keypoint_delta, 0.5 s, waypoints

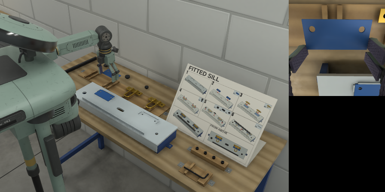R -191 892 1424, 2 100 4, 76 0 -65, 99. Base. Camera 976, 0 59 81, 100 -1 0

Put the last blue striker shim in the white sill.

R547470381547478563538489571 B500500500
